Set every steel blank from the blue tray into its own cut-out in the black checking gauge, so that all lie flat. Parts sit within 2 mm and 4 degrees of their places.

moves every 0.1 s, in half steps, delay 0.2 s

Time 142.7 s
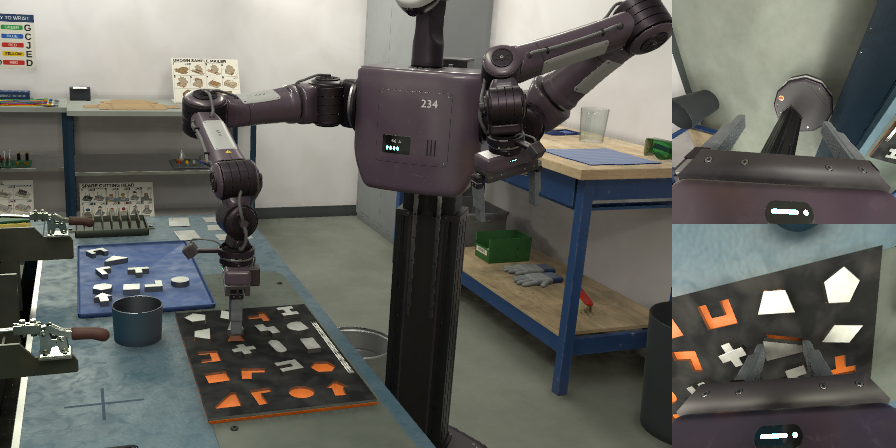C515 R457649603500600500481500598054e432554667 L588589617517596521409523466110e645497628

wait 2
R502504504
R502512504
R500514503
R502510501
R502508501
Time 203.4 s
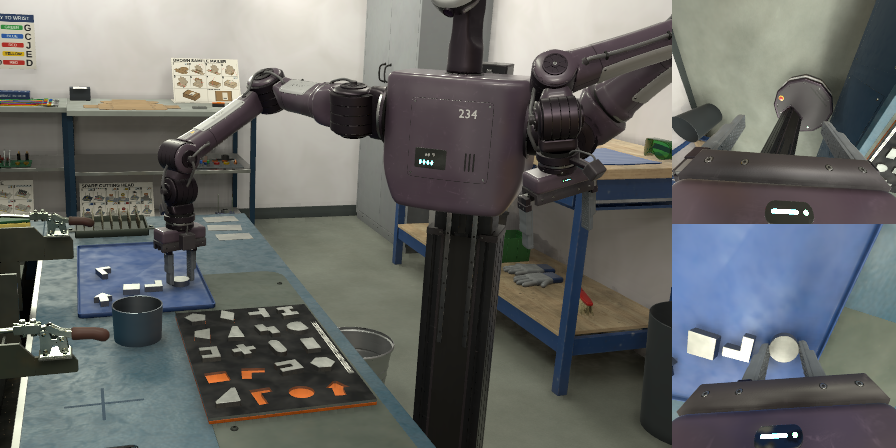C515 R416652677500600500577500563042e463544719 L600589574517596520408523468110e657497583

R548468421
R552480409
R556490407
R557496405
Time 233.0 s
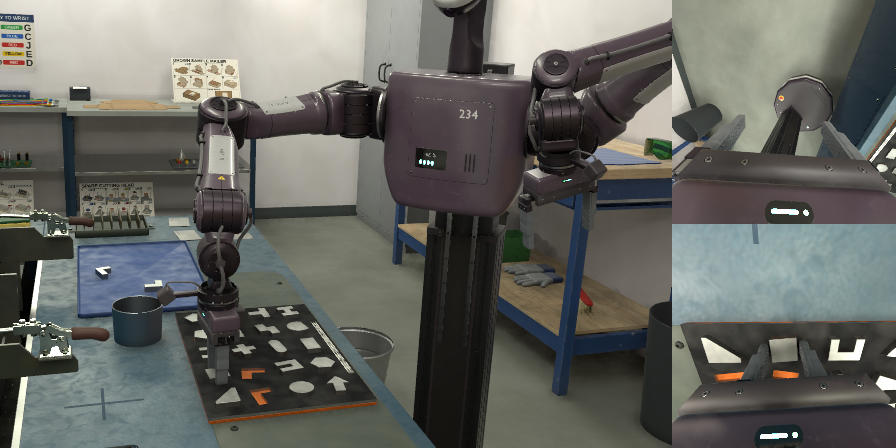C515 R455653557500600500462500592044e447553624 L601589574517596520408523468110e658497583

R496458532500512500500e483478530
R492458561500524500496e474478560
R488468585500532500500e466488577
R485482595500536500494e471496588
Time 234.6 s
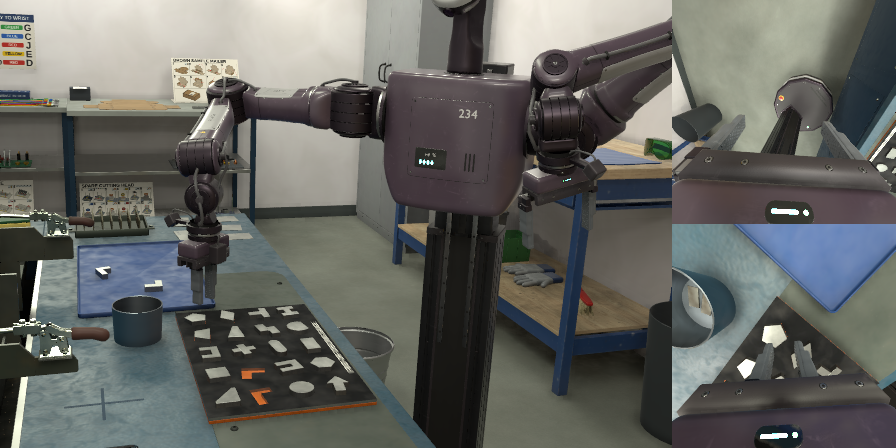C515 R436643626500600500553500585026e444549695 L601589574517596520408523468110e658497583

R449498584502536501500e534506552
R445500582500536500500e528498540
R445500582500536500500e526486536
R447498580500538500500e524488528
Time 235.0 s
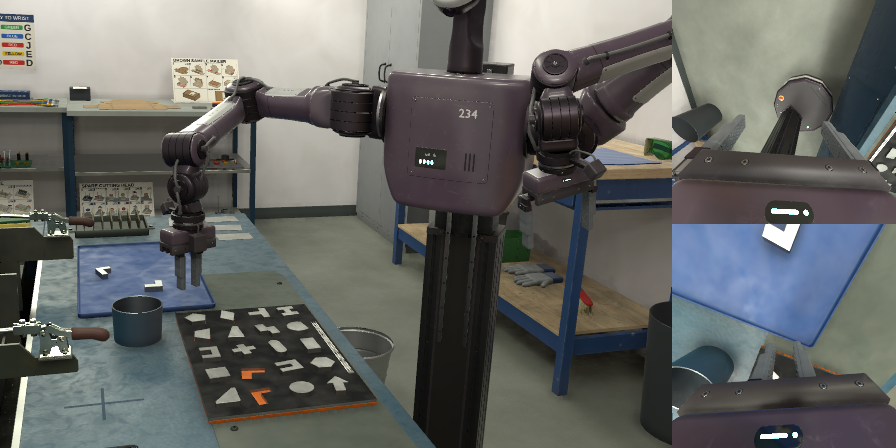C515 R424643644500600500574500567026e452549708 L600589574517596520408523468110e658497583

R445500582502538501500e519496521
R445502579502536501500
R450508572500534500500
R457514563500530500500
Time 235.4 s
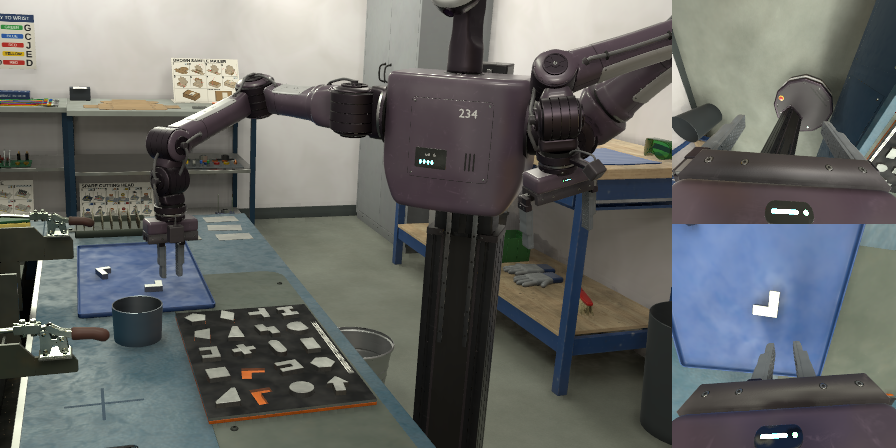C515 R413643660500600500589500546026e456547712 L601589574517596520408523468110e657497583

R475522541502520501500
R489526519500508503500
R498514506
R502502501
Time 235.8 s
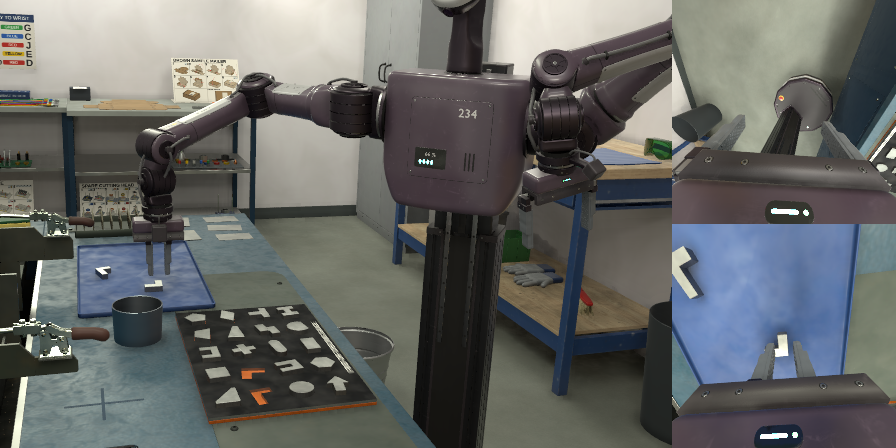C515 R404648671500600500596500528026e456547713 L600589574517596520408523468110e658497583

R503498500500500500500
hold
R502500501
R502508501
R501516498
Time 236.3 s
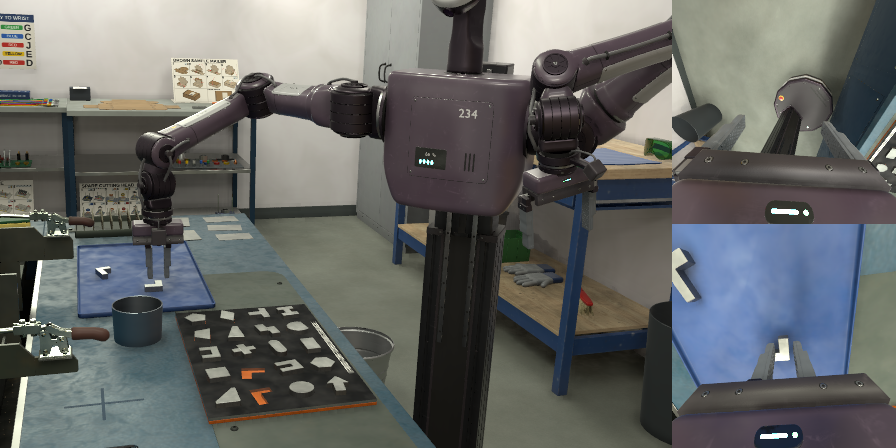C515 R405649671500600500596500528026e456547713 L601589574517596520408523468110e658497583

R501518498
R503514500500502500474
R503508502
hold
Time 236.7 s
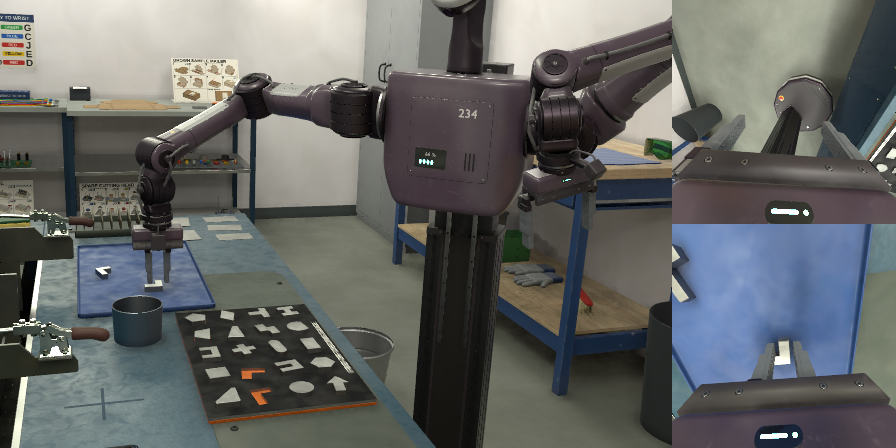C515 R404653671500600500596500528026e455547711 L600589574517596520408523468110e658497583

hold
hold
hold
hold
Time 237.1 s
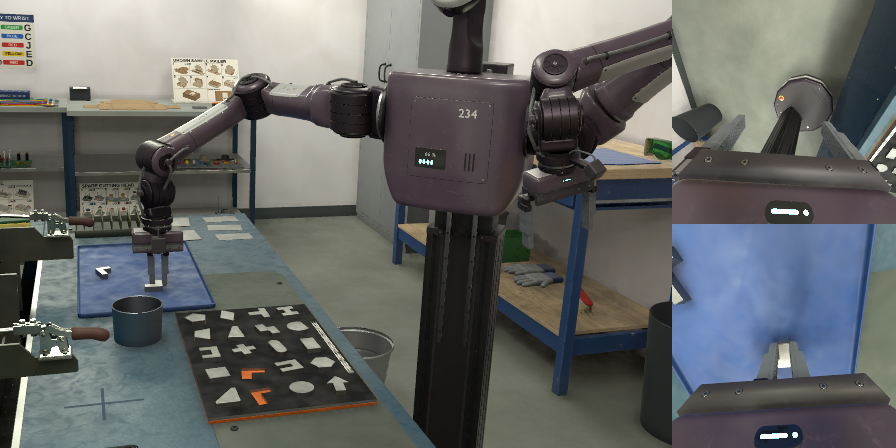C515 R404654671500600500596500527016e455547711 L600589574517596520408523468110e658497583

hold
R503482500e505508506
R504466498499498502500
R512460487499486502500
R520464475500474500500
R528472466501468498500
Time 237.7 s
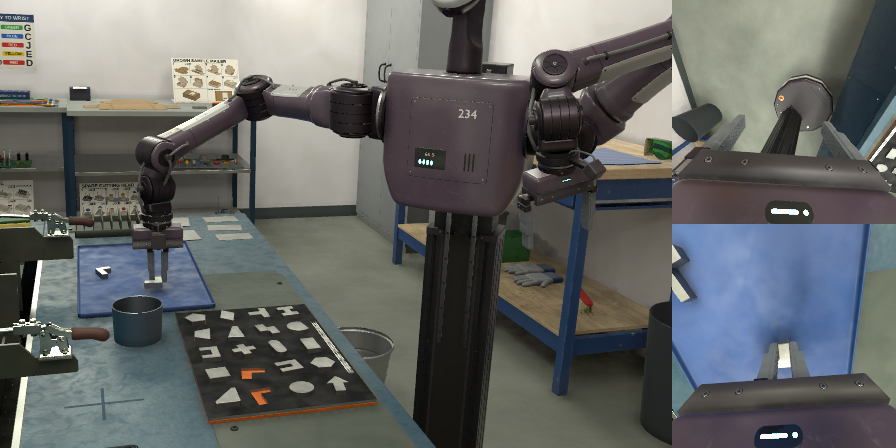C515 R405649671500600500596500529016e457548713 L600589574517596520408523468110e658497583

R531480458500464500500
R533486455500464500500
R535490456500464500500
R535494456500464500500
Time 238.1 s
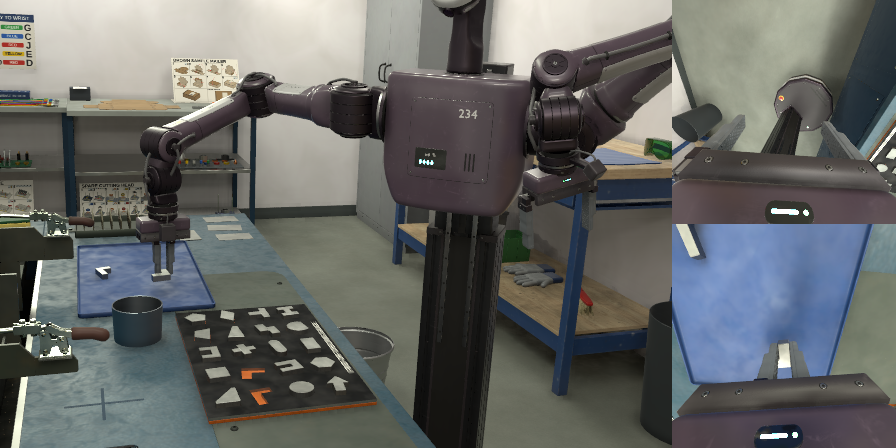C515 R411644662500600500585500553016e456546713 L600589574517596520408523468110e657497583

R535494456500462500500
R535496456500462500500
R533496455498464499500e485508484
R533496455498464499500
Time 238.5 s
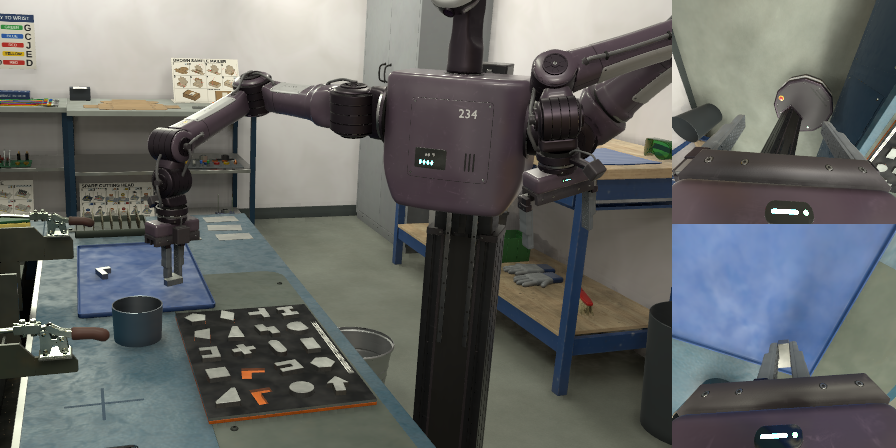C515 R417643654500600500569500572016e454546710 L600589574517596520408523468110e658497583

R533498455500464500500
R535498456500464500500
R535498456499464502500
R533498455499464502500
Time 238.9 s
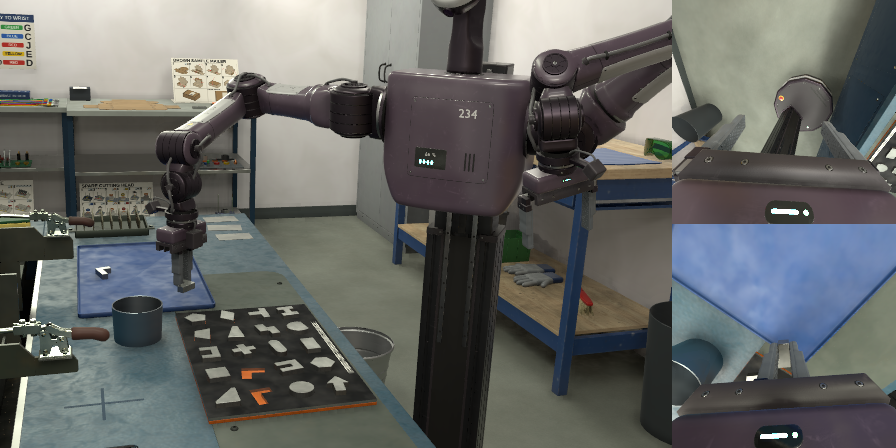C515 R425643642500600500543500590016e450547705 L600589574517596520408523468110e658497583

R531496454500464500500
R531496454498462499500
R531498454498462499500
R531498454500464500500
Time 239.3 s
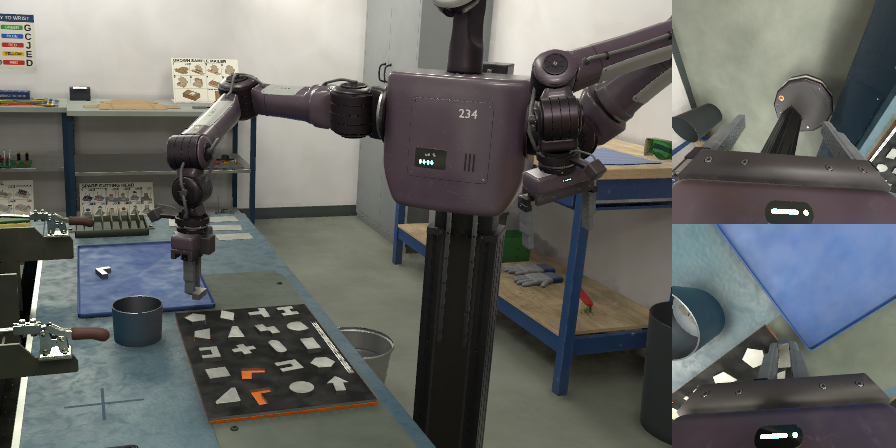C515 R432643632500600500516500599016e446547698 L600589574517596520408523468110e658497583

R531498454500464500500
R530498452500464500500
R530496452500464500500
R530496452500464500500
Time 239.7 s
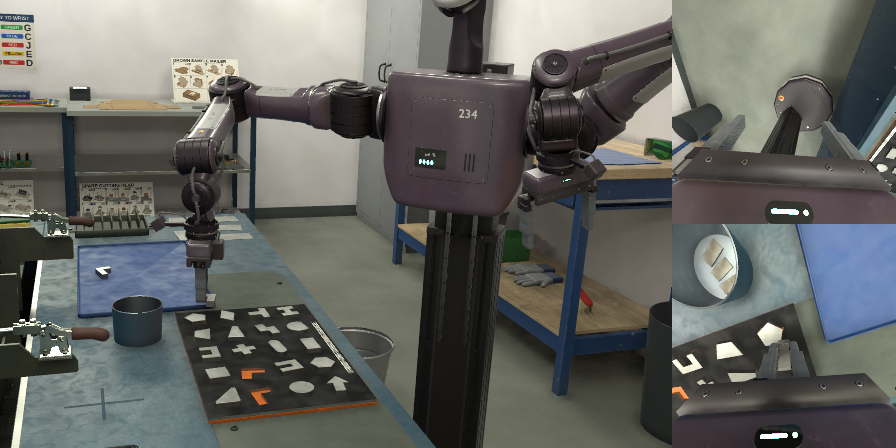C515 R439643622500600500488500599016e442549689 L600589574517596520408523468110e658497583

R527498453500464500500
R527498453499462502500
R528498451499462502500
R528496451498464499500
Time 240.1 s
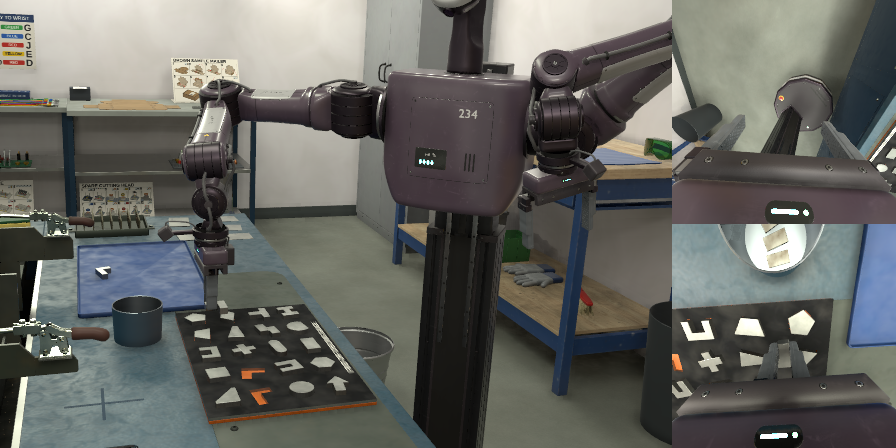C515 R445643611500600500460500592016e438550678 L600589574517596520408523468110e658497583

R525496452498464499500e491498444
R524498450500464500500
R524498450500464500500
R525498452500464500500
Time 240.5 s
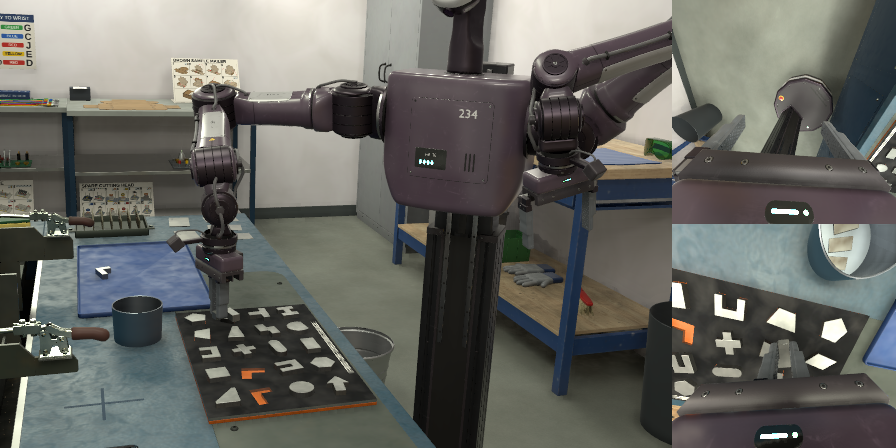C515 R450643601500600500439500579016e437550670 L600589574517596520408523468110e658497583

R524496450499464502500
R522496449499464502500
R522498449500464500500
R522498449498462499500
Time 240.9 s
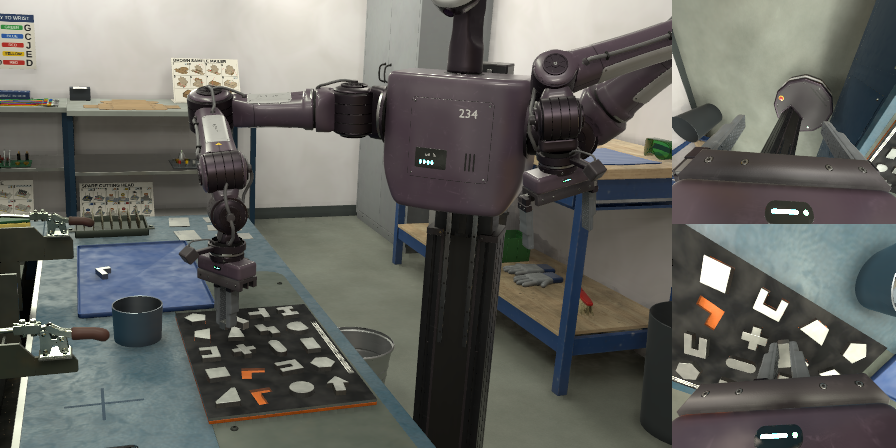C515 R455643588500600500417500556016e437551654 L601589574517596520408523468110e658497583

R522498449498462499500
R524498450500464500500
R524500450500464500500
R523502452499464502500e518496441
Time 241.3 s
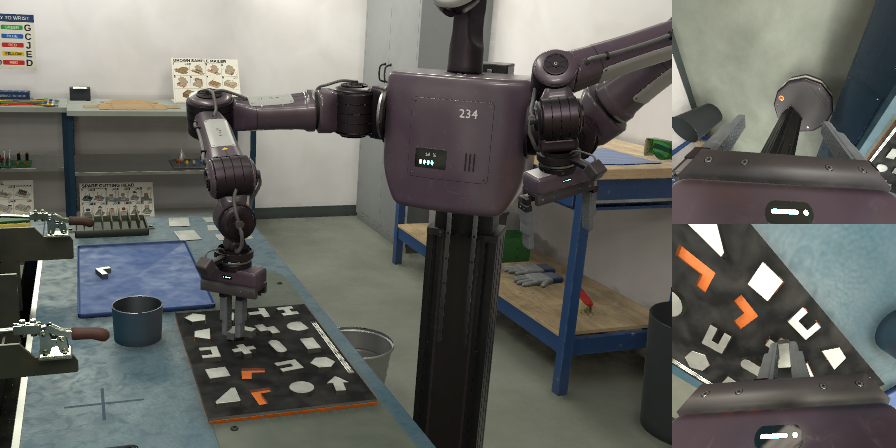C515 R460643578500600500406500533016e439551645 L601589574517596520408523468110e658497583

R520502453499464502500e520494443
R520502455500468500500
R517504463500472500500
R514508471498476499500
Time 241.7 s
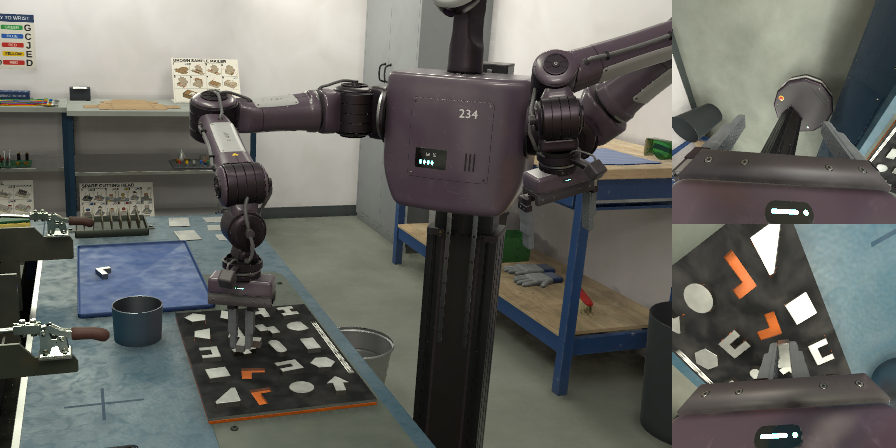C515 R465644566500600500400500502016e444551630 L601589574517596520408523468110e658497584

R511512478498482499500
R505514489500490500500
R502516497
R502510501
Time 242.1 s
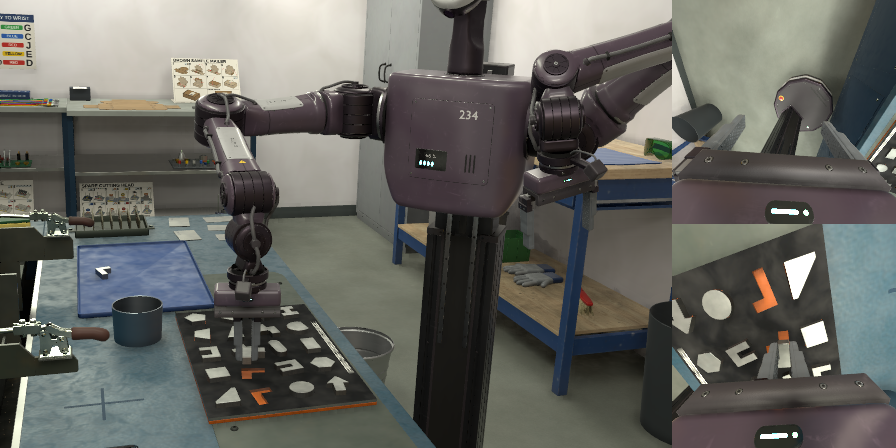C515 R468646559500600500401500486016e447552625 L601589574517596520408523468110e658497584

R502502501
hold
hold
hold
hold
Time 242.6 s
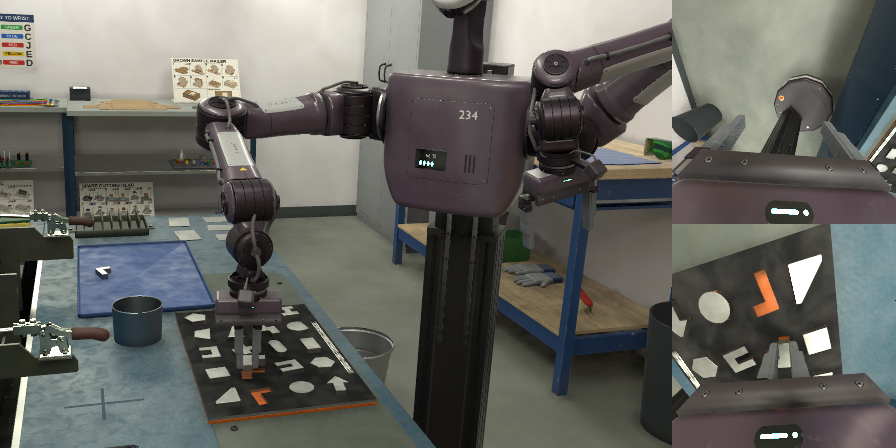C515 R468649559500600500401500486016e447553625 L601589574517596520408523468110e658497584

hold
R500506503
R500514503500498500500
R500514503
R499510502
R499508502
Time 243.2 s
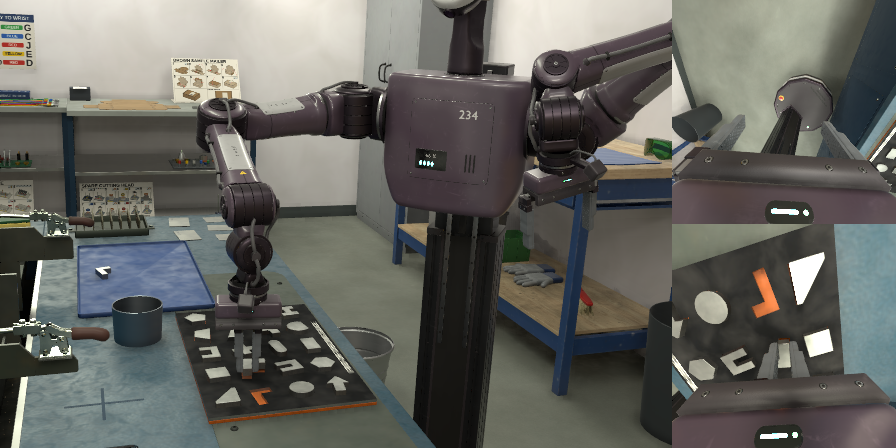C515 R468651559500600500401500485016e447554624 L601589574517596520408523468110e658497584

R500508503
R500510503
hold
hold
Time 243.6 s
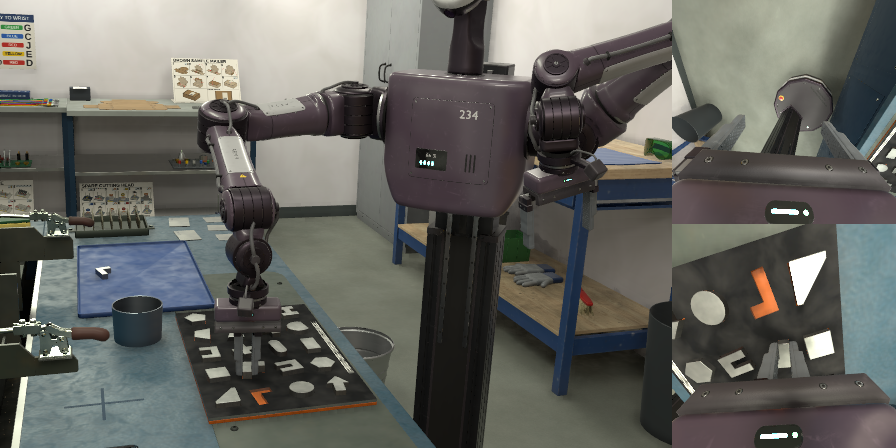C515 R468652559500600500401500485016e447554624 L601589574517596520408523468110e658497584

R500502503
R499498504
hold
R500500503
R503504502
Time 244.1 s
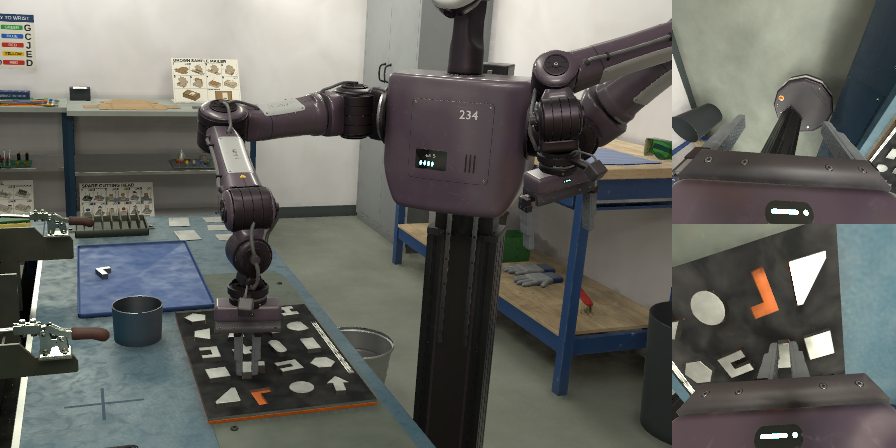C515 R468652559500600500401500485016e447554624 L601589574517596521408523468110e658497584

R502506501
hold
hold
hold
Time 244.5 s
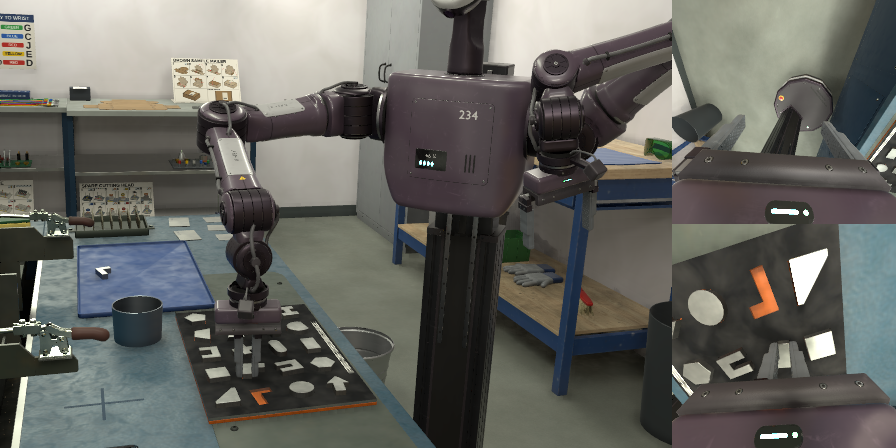C515 R468653559500600500401500485016e447555624 L601589574517596520408523468110e658497584

hold
R500500503500500500510
R500500503500500500507
hold
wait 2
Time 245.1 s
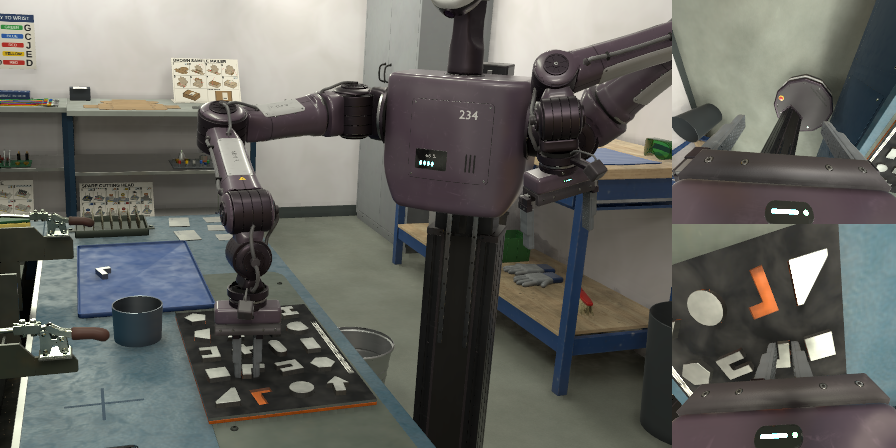C515 R468653559500600500401500485026e447555624 L601589574517596520408523468110e658497584

hold
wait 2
R500482503
R499464509499502502500
R487456535497508500500
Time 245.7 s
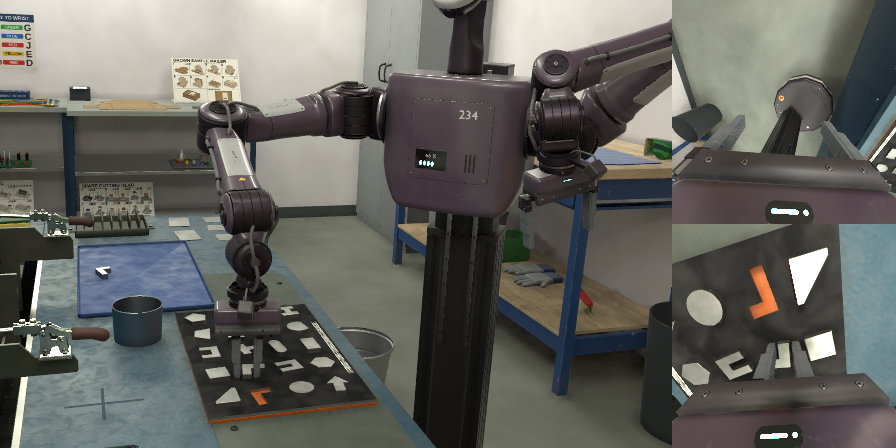C515 R468652560500600500401500485023e447554624 L601589574517596520408523468110e658497584

R474458566496514499500
R465470588496518499500
R461482601496520499500
R460492602496520499500
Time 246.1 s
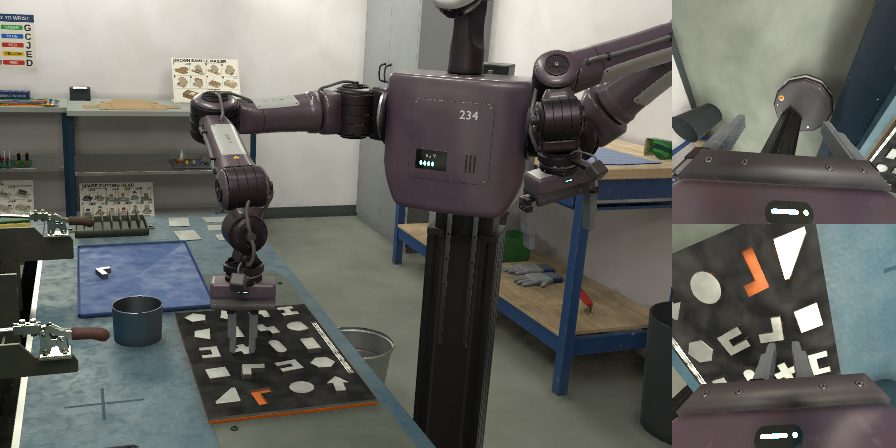C515 R464644569500600498400500492023e442551634 L601589574517596521408523468110e658497584

R460498602497520500500
R459500601497522500500
R455498599497522500500
R451498598497520500500
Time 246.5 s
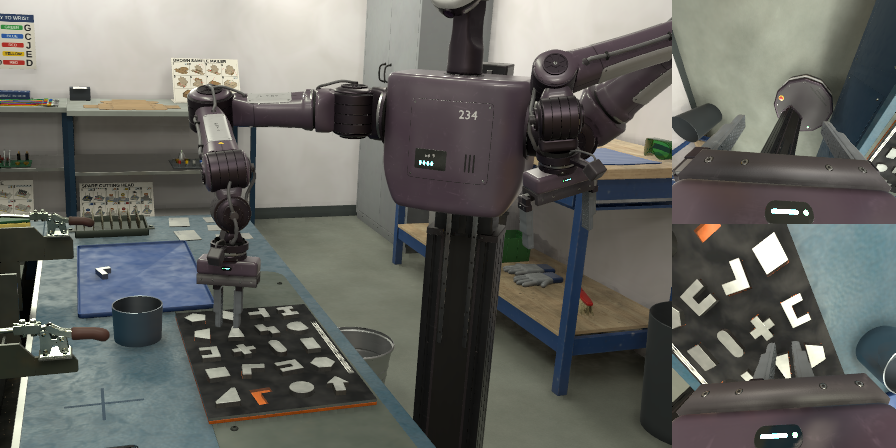C515 R454643592499600494400500508023e437550660 L601589574517596521408523468110e658497584

R448498596496520502503
R444498593494520501500
R442498594494520501500
R438498591496520502500
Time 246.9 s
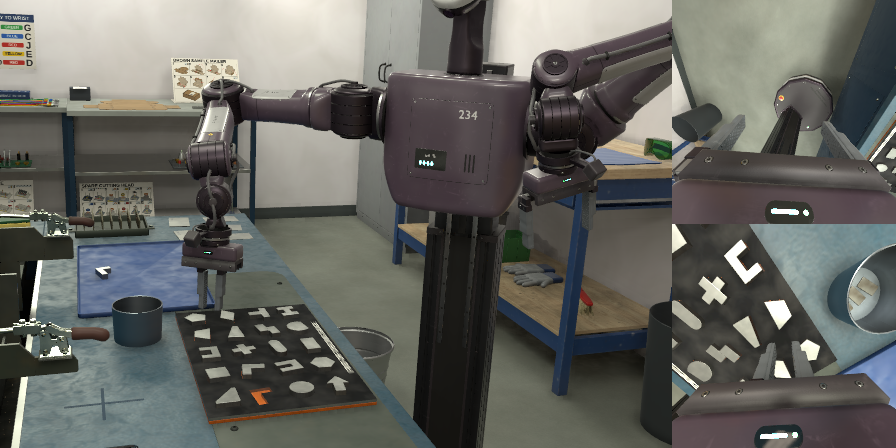C515 R442643613498600491403500524023e440549685 L601589574517596520408523468110e658497583

R438498588496522502500e545498570 Le497496498
R435498586496522502500e544500562
R434500588496520502500e539498548
R432498587498520503500e535498540
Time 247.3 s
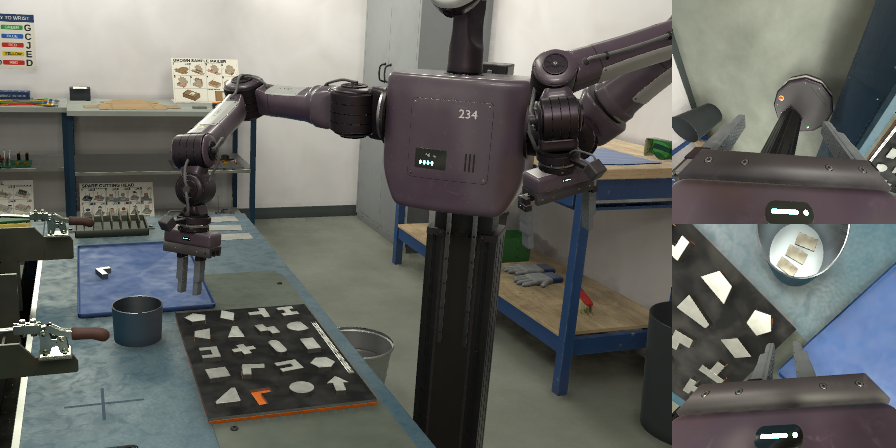C515 R426642635495599488409500542026e453548708 L600589574517596520408523468110e657497583

R430496583498520503500e528500533
R429498584496522502500e523498526
R427498583495522504500e520498517
R427498583496520505500e513500509
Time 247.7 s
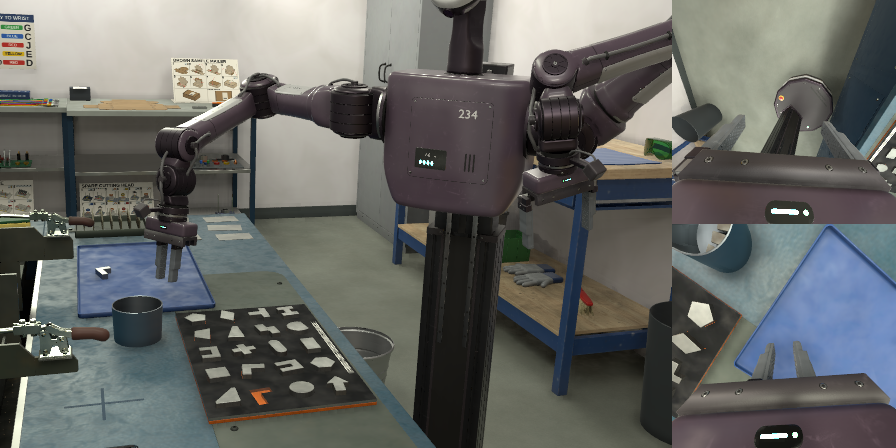C515 R412642651492599487415500553026e458548715 L601589574517596520408523468110e657497583

R427498583498520503500e502500504
R427496580496522505500e500498497
R428498581496522505500e494502495
R427500583498520503500e485504484
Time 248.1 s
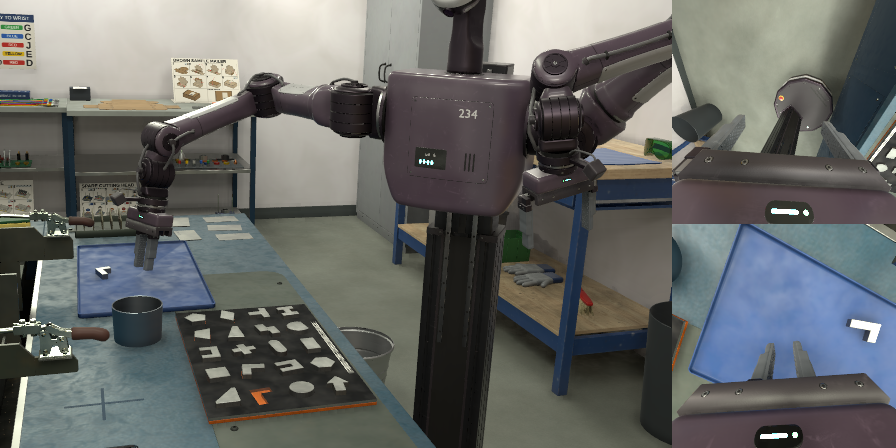C515 R393642671487598485427500568026e461547718 L600589574517596520408523468110e657497583

R427502580498520503500e475504477
R429508574498520506500e472508474
R438514564498518506500e470508470
R459520539499512504500e474512471
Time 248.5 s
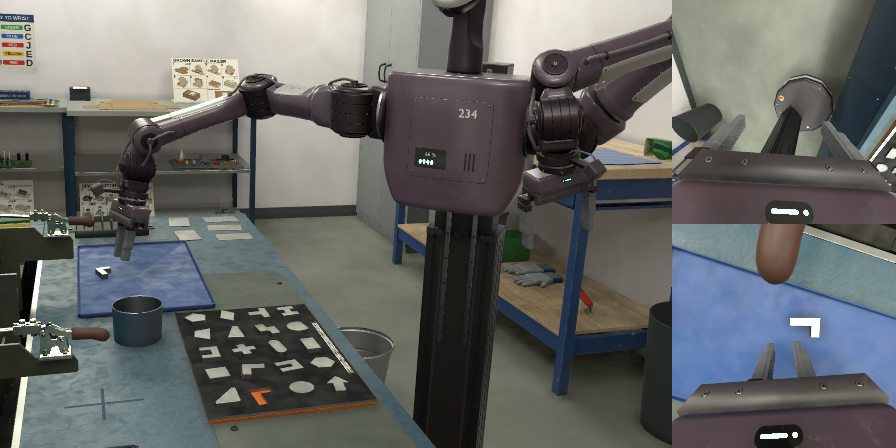C515 R376644689482597485438501579026e456548713 L600589574517596520408523468110e657497583

R478524516500506503500
R492516501
hold
hold
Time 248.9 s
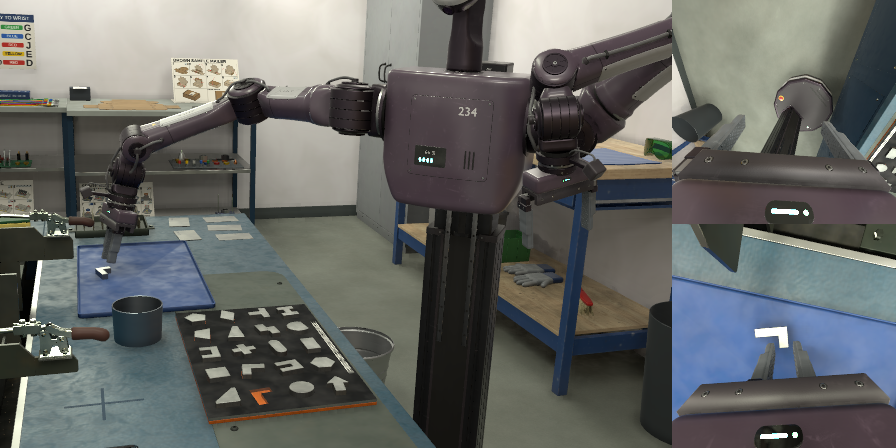C515 R369648694480597486443500582026e453550708 L600589574517596520408523468110e657496583

hold
hold
hold
R501508498
R501516498
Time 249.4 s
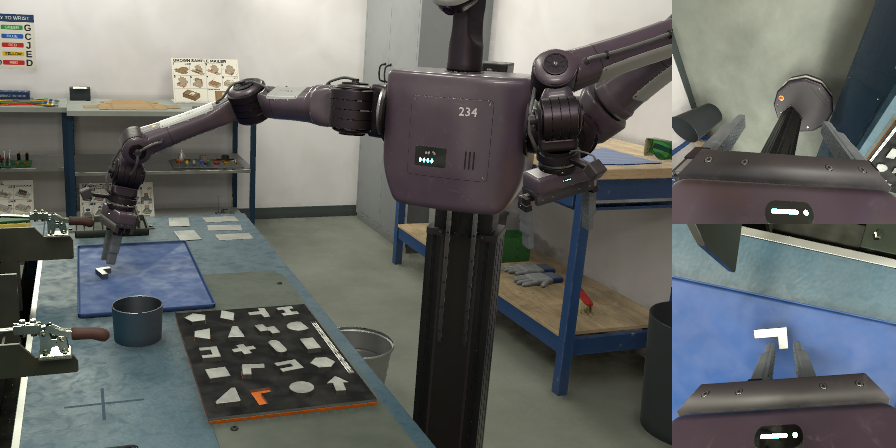C515 R369649694479597486443500582026e452550708 L600589574517596520408523468110e657496583

R498516499
R498512499500500500475
R500506500
R502502501
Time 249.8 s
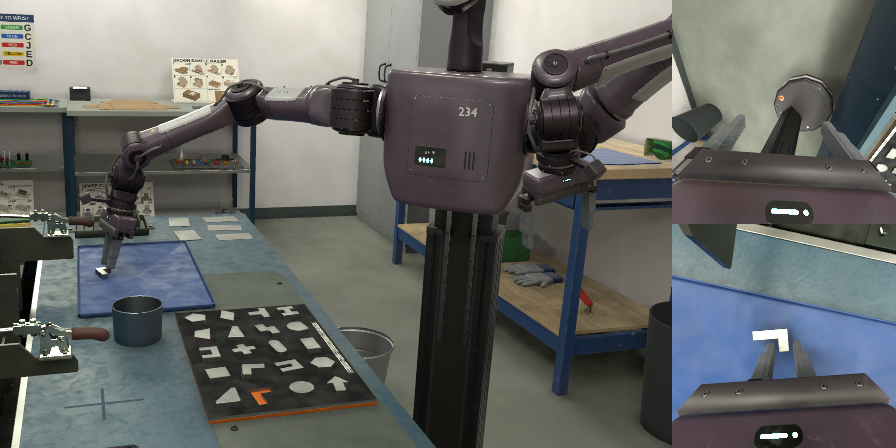C515 R369652693480597486443500582026e451551706 L600589574517596520408523468110e657496583

hold
hold
hold
hold
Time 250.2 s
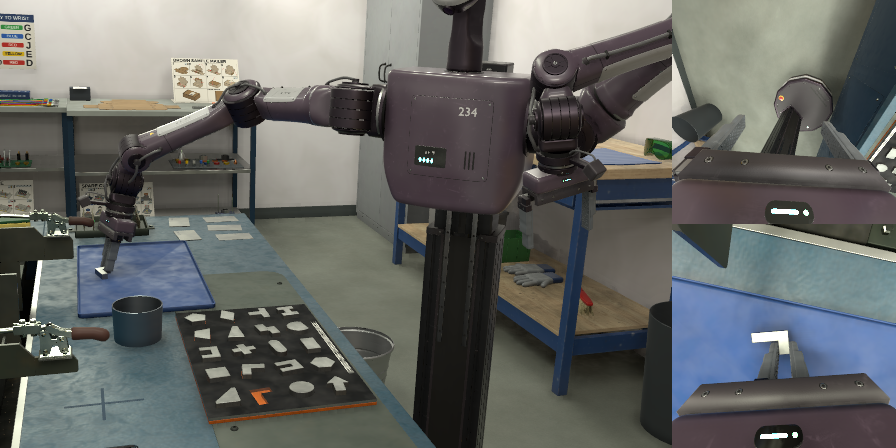C515 R368653693480597486443500582015e451551705 L600589574517596520408523468110e657496583

R508482503
R515466503
R536452492
R558446475
R573460457e553494553
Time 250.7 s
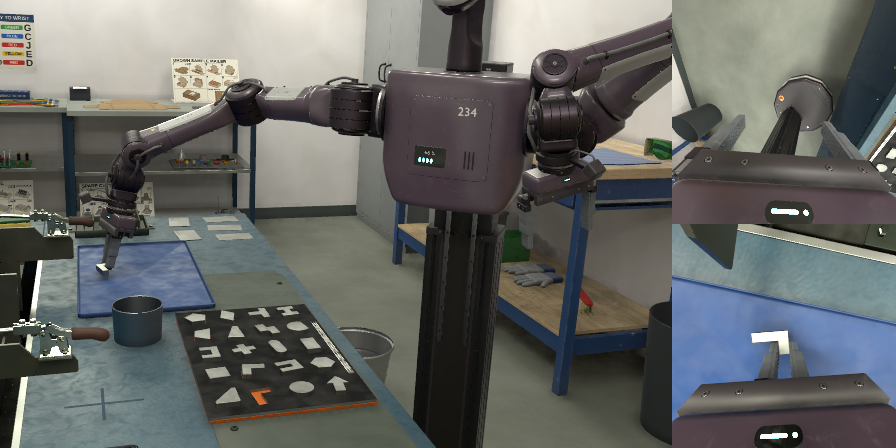C515 R370649693480597486443500582015e455549711 L600589574517596520408523468110e657496583

R582484438498502499500e544504542
R577496425498504499500e530508527
R570498417e521504515
R566498412500502500500e508508506
